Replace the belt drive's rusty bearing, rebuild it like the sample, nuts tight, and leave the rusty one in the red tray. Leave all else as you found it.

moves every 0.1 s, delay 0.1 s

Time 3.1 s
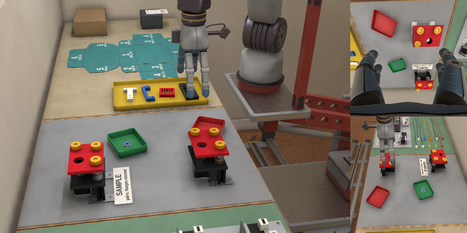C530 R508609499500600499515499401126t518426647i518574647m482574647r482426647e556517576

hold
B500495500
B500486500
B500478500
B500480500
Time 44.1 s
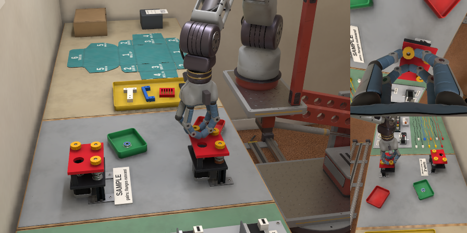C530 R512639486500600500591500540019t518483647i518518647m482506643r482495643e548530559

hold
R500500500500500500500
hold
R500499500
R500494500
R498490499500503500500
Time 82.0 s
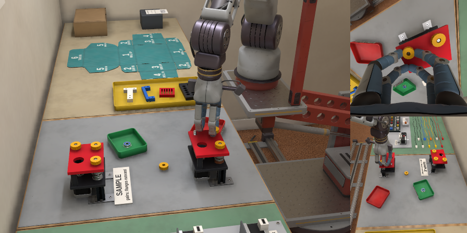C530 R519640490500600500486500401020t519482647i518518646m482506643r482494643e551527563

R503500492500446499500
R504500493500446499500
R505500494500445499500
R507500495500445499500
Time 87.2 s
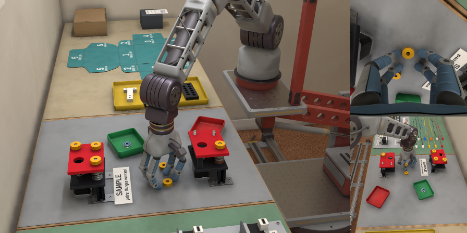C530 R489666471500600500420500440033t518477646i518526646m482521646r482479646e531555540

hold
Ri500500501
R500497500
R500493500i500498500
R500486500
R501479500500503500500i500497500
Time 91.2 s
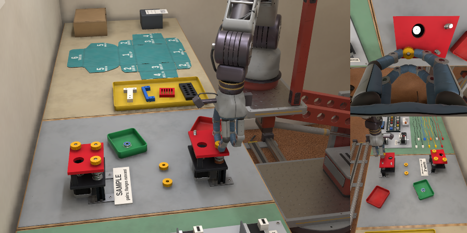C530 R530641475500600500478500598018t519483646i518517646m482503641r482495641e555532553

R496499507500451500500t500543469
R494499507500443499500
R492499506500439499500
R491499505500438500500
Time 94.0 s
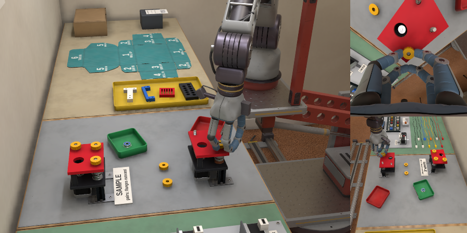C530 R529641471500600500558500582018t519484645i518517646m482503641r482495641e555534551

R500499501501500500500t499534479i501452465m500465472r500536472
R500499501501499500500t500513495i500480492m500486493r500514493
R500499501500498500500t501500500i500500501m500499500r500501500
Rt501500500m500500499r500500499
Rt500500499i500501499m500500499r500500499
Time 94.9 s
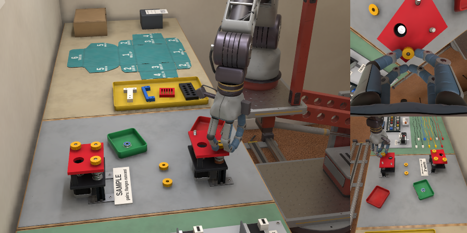C530 R529641471500600500559500580025t519480646i518520646m482507642r482492642e555534551

R494500497500546501500t500499500i500501500
R493500498500555500500m500509502r500492502
R492501500500559500500m500511503r500490503
R493500503500560501500t500500501m500512504r500490504
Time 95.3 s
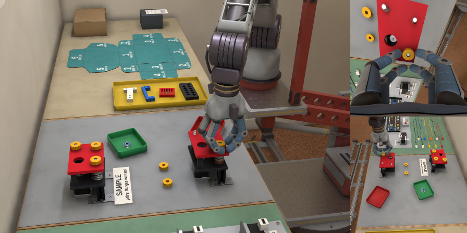C530 R526641470500600500597500523028t519478646i518522646m482511643r482487643e554535550

R495500505500560501500i500500501m500508503r500493503
R497500506500560500500t499499501m500505502
R498500506500559500500
R500500505500559501500t500502500i500498500m500500501r500501500
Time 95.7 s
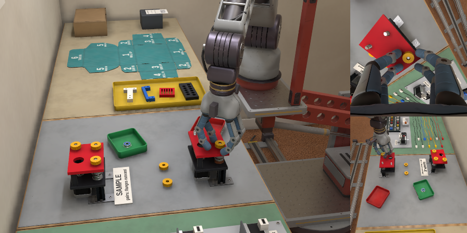C530 R525641473500600500580500440028t519478647i518522647m482521646r482479646e553534551

R502500504500560501500t500505500i500495500m500496500r500505500
R503500503500560500500t500505500i500494500
R502499501500560500500t500505500i500494500m500495500r500505500
R501500500500560500500t500502500i500497499m500498500r500502500
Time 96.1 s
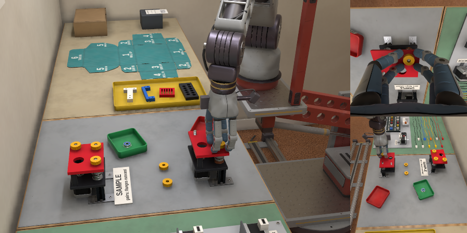C530 R525641474500600500506500400019t518482647i518518647m482518646r482483646e553533552

R501500500500559500500t500507498i500489496m500490497r500510497
R500500500500559500500t500501500i500499500m500498500r500501500
R500500500501560501500t500505498i500493498m500493498r500507498
R500500500501560501500t500498501i500504502m500502502r500497502
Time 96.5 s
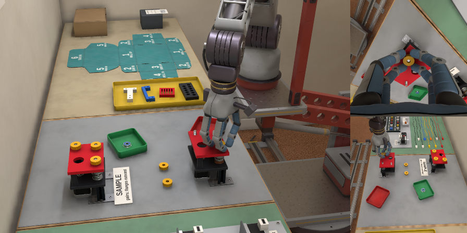C530 R525641474500600500427500432009t518487646i518511645m482513645r482488645e553533552

R500500500500560501500i500503501m500502501r500497501
R500500500500560501500
R500500500500559501500
R500500500500559501500
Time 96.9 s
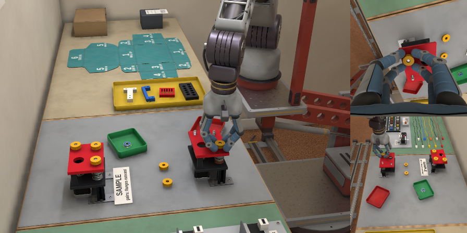C530 R525641474500600501401500512012t518486647i518514646m482514647r482486646e553533552

R500500500500560501500
R500500500500560500500
R500500500500560501500
R500500500500558501500t500502500i500499500m500498500r500501500
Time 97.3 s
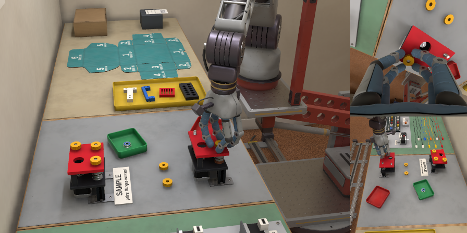C530 R525641474500600500446500584013t518485647i518514646m482515647r482485646e553533552

R501500500500550501500t500505500i500495500m500495500r500505500
R500500500500540500500t500505500
R500500500500523500500t500505500i500495500m500495500r500505500
Rt500505500i500495500m500495500r500505500
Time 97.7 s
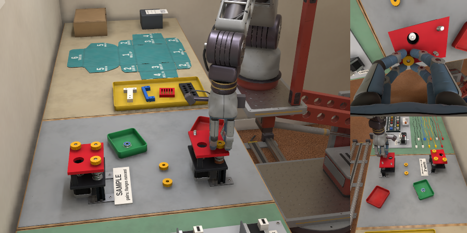C530 R526641474500600500510500600005t518490647i518510647m482511647r482489647e553533552

R500499500500501500500t500505500i500495500m500495500r500505500
Rt500502500i500495500m500495500r500505500
R500500500t500504498i500495497m500494497r500505497
Rt500510494i500486492m500486492r500514492
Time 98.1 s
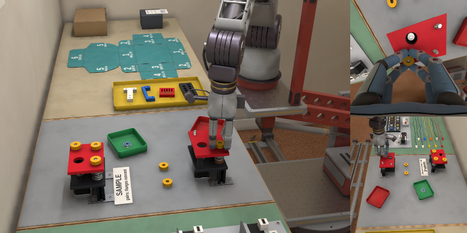C530 R525641474500600500513500599000t518493647i518507647m482507648r482492647e553533552

R500500500500492500500t500515492i500480488m500480488r500520488
R500499500500477500500t500513494i500483492m500483492r500517492
R500499500500461500500m500484492
R500499500500449500500i500483492m500484492
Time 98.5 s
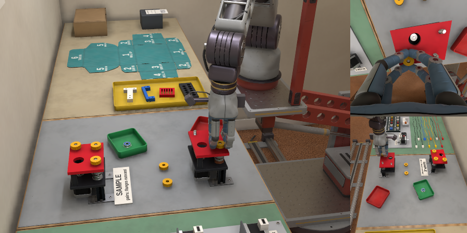C530 R526641474500600500490500600000t519495646i518506646m482505646r482494646e553533552

R500500500500442499500m500484491
R500500500500440499500t500512493i500481490m500482490r500518490
R500500500500440499500t500514493i500479489m500480489r500521489
R500499500500440499500t500516491i500476486m500478487r500523487
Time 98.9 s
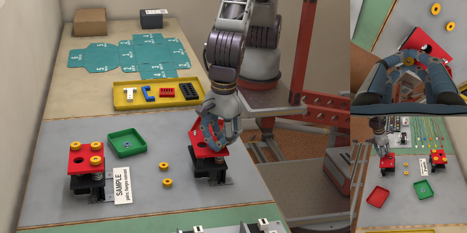C530 R525641474500600500419500559000t519496646i518506646m482505646r482494646e553533552

R500499500500439499500
R500500500499439499500
R500499500499440499500i500479488
R500499500500440499500
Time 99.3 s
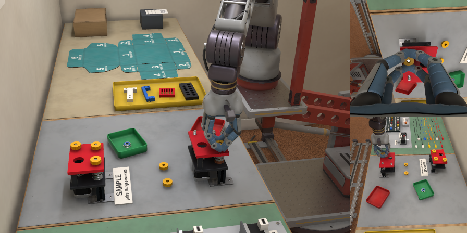C530 R525641474500600500401500486000t519497645i518504645m482503645r482496645e553533552

R500500500500439500500
R500500500500439500500
R500499500500440499500
R500499500500440499500
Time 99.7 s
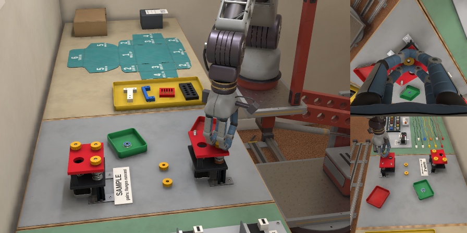C530 R525641474500600500458500409000t519497645i518504645m482503645r482496645e553533552

R500500501500440499500
R500500501500439500500
R500500500500439500500i500478487
R500499500500440499500t499513493
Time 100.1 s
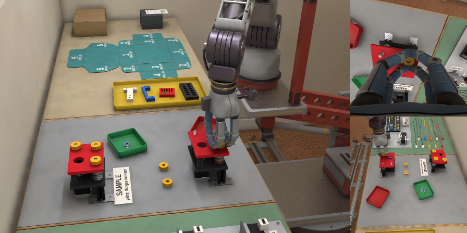C530 R525641474500600500544500410000t519498645i518505646m482503645r482496645e553533552

R500499500500440499500
R500500500500439499500
R500500500500439500500
R500500501500440500500
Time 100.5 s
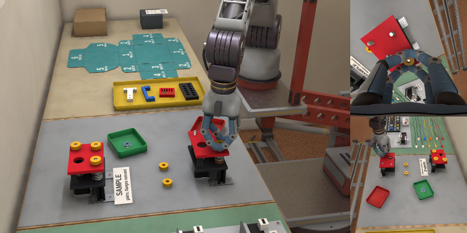C530 R525641474500600500597500477000t519498645i518505646m482503645r482496645e553533552

R500499501500440500500
R500499500500439499500
R500500500500444499500t499510494i500480489m500483490r500518490
R500500500500453500500t499501498i500491495m500494496r500507496
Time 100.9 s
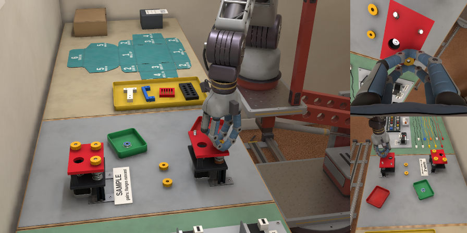C530 R526641474500600500586500551000t519498645i518505646m482503645r482496645e553533552

R500500501500468500500t500491501i500505500m500507501r500495500
R500499500500485500500t500487502i500510501m500512502r500490501
R499499500t500488503i500512502m500514503r500488502
Rt500492502i500510502m500513503r500489503
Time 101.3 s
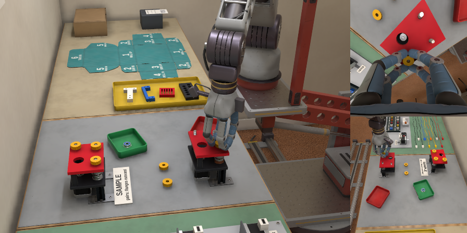C530 R526640474500600500552500586005t519489646i518510646m482509645r482491645e553533552

Rt500498501i500504501m500505501r500496501
R501500500500509500500i500501500m500501500
R501500500500523500500i500499500m500498500r500502500
R500500500500538500500
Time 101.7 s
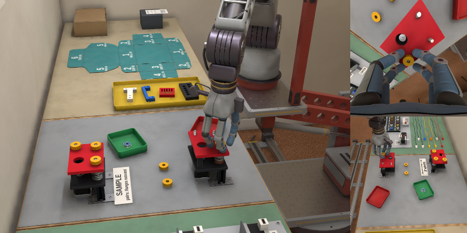C530 R526640474500600500560500580015t519485647i518516647m482517647r482484647e553533552

R500500500500551500500m500498500r500501500
R500500500500558501500
R500500500500560501500
R500500500500560501500
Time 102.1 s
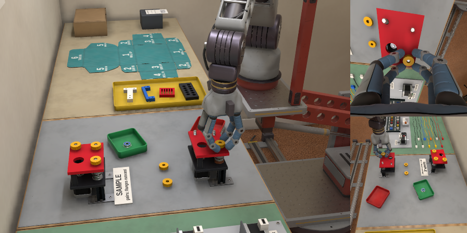C530 R526640474500600500598500518014t519485647i518515647m482515647r482485647e553533552

R500500500500561500500
R500500500500561500500
R500500500500560500500
R500500500500560501500
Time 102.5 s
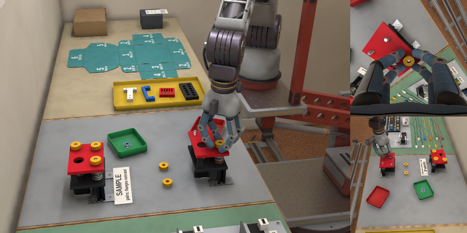C530 R526640474500600500576500435014t519485647i518515647m482515647r482485647e553533552

R500500500500560501500
R500500500500560500500
R500500500500561500500
R500500500500561500500
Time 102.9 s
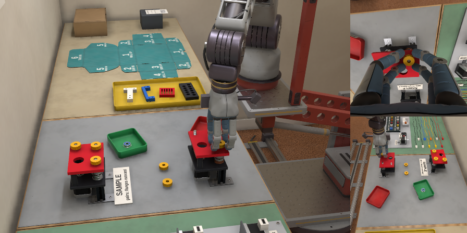C530 R526640474500600500499500400014t519485647i518515647m482515647r482485647e553533552

R500500500500560501500
R500500500500560501500
R500500500500560500500
R500500500500560500500
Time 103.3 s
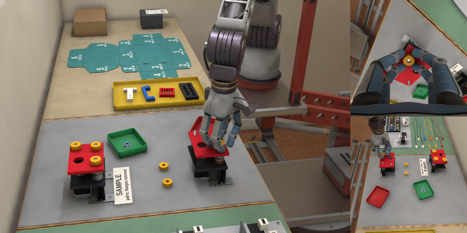C530 R526640474500600500422500438014t519485647i518515647m482515647r482485647e553533552

R500500500500561501500
R500500500500561501500
R500500500500560500500
R500500500500560500500
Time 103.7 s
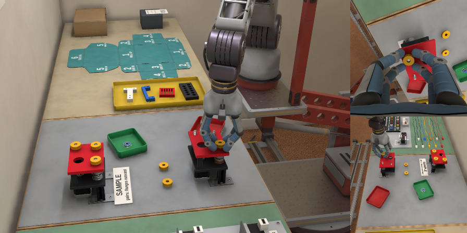C530 R525640474500600500402500521014t519485647i518515647m482515647r482485647e553533552

R500500500500560501500
R500500500500560501500
R500500500500561501500
R500500500500556500500t500505500i500496500m500496500r500504500
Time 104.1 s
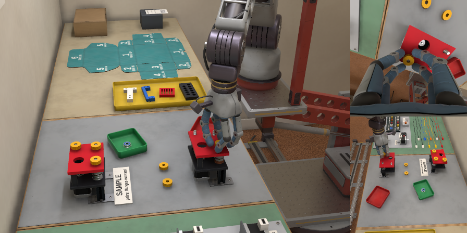C530 R526640474500600500454500589014t519485647i518515647m482515647r482485647e553533552

R500500500500547500500t500506500i500495500m500494500r500506500
R500500500500532500500t500506500i500495500
R500500500501515500500t500506500i500494500m500494500r500506500
Rt500506500i500494500m500494500r500506500
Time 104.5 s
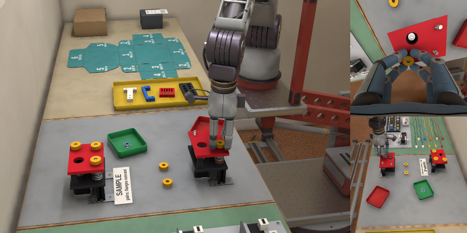C530 R526640474500600500512500599003t519491647i518510647m482509647r482490647e553533552

Ri500494500
Rt500507497i500492496m500491496r500509496
R500500500500491500500i500491496m500490496r500510496
R500500500499477500500t500507496i500490495m500490495r500511495
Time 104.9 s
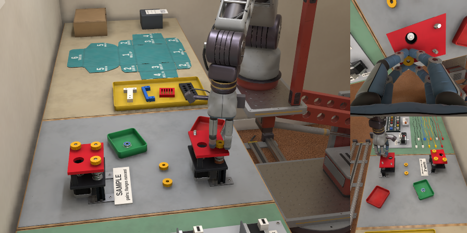C530 R526640474500600501512499599000t519495647i518507647m482506647r482493647e553533552

R500500500499461500500t499512494i500483492m500483492r500518491
R500500500500449500500t499512494i500481491m500482491r500519490
R500500500500442499500t499513494r500520490
R500499500500440499500t500510495i500484492r500519491
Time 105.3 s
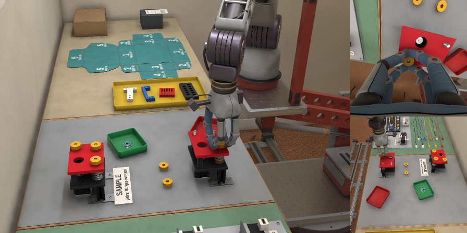C530 R525641474500600500452500588000t519497646i518505646m482505647r482494647e553533552

R500499500500440499500t500511494i500483491m500482490r500520490
R500500500500440500500
R500500500500439500500r500519490
R500499500500439499500i500481490m500481490r500521489
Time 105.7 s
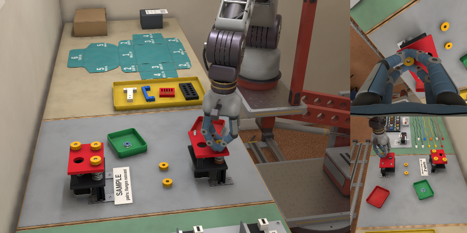C530 R525641474500600500402500519000t519497646i518505646m482504647r482494647e553533552

R500500500500440499500t499512494
R500500500500440499500i500480489m500480489r500522488
R500499500500439499500
R500500500500439499500t500511494i500481490m500481490r500520489
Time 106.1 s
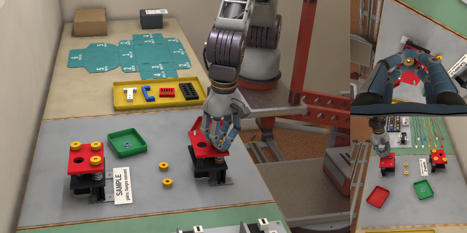C530 R525640474500600500423500436000t519498646i518505646m482504647r482494647e553533552

R500500501500440499500i500482491m500482491r500520490
R500500501500440499500m500481490
R500500500500440499500i500481490
R500500500500439500500i500481490m500482490
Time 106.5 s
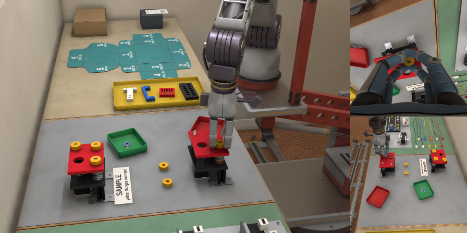C530 R525640474500600500500500400000t519497646i518506647m482505647r482494647e553533552

R500500500500439500500m500481490
R500500500500439499500t499513493i500479489m500480489r500521489
R500500500500440499500i500478488m500479489r500522488
R500500500500440499500
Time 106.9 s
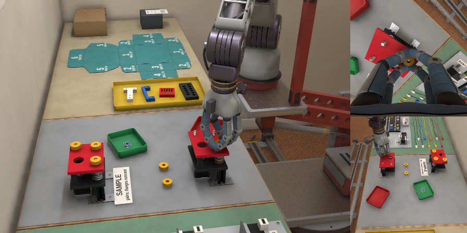C530 R525640474500600500578500437000t519497646i518507647m482504647r482494647e553533552

R500500500500440499500
R500500500500439499500m500480489
R500500501500439500500
R500500501500440500500
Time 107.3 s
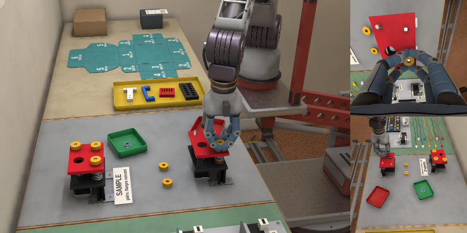C530 R525640474500600500598500520000t519497646i518507647m482504647r482494647e553533552

R500500500500445499500t500511494i500481490m500482490r500519490
R500500500500453499500t500502497i500491495m500493495r500508495
R500500500500468500500t500493500i500503499m500506499r500496499
R500500501500485500500t499490500i500508499m500510500r500492499
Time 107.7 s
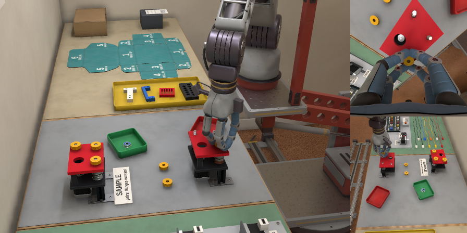C530 R526640474500600500558500581000t519495646i518506647m482505646r482493647e553533552

Ri500508500r500492500
Rm500507501
hold
R500500499500508500500m500501500
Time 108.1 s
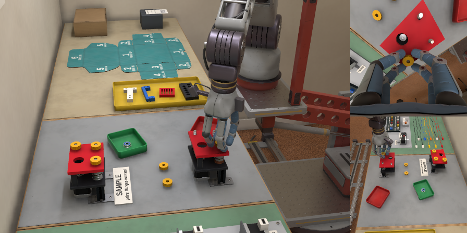C530 R525640474500600501552500585012t518486646i518514646m482514646r482486646e553533552

R500500499500523500500
R500500500500539500500
R500500500500551501500
R500500500500557501500
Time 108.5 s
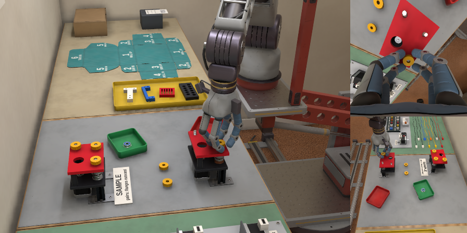C530 R525640474500600500582500558013t518486646i518514646m482515646r482485646e553533552

R500500500500560501500
R500500500500561501500
R500500500500560501500
R500500500500560500500
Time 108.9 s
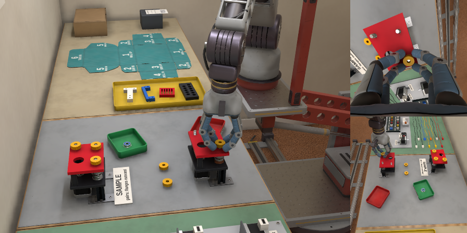C530 R525640474500600500599500485013t518486646i518514646m482515646r482485646e553533552

R500500500500560500500
R500500500500561501500
R500500500500561501500
R500500500500560500500
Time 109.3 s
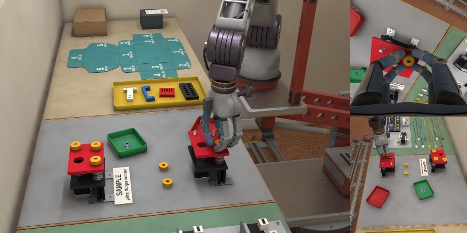C530 R526640474500600500541500409013t518486646i518514646m482515646r482485646e553533552

R500500500500560500500
R500500500500560501500
R500500500500560501500
R500500500500561501500
